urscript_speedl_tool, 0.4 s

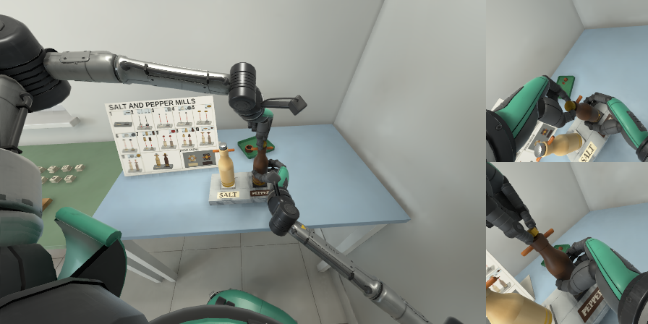R 56 414 393, -56 35 75, 79 -5 61, 46, tips 15 14 124, 21 76 125, 5 75 125, -13 72 122, -28 90 109. L 51 305 397, 0 100 0, -39 0 -92, 10, tips 16 -29 124, 16 -62 126, 6 -45 63, -10 -42 56, -22 -42 51. Base. Head 21 40. Camera 529, -2 70 71, 100 3 0

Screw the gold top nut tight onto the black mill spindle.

speedl(in_tool([0.000, 0.000, 0.000, 0.00, 0.00, 0.00]), a=5) # right
rq_move(171) # right
set_thumb([0.000, 0.000, 0.000]) # right
set_index([0.000, 0.000, 0.000]) # right
set_middle([0.000, 0.000, 0.000]) # right
set_ring([0.000, 0.000, 0.000]) # right
set_little([0.000, 0.000, 0.000]) # right
speedl(in_tool([0.003, 0.000, -0.002, 0.00, 0.00, 1.38]), a=5) # left
rq_move(255) # left
set_thumb([0.000, 0.000, 0.000]) # left
set_index([0.000, 0.000, 0.000]) # left
set_middle([0.000, 0.000, 0.000]) # left
set_ring([-0.002, -0.003, -0.003]) # left
set_little([0.000, 0.000, 0.000]) # left
set_base([0.000, 0.000, 0.000])
set_head([0.00, 0.00])
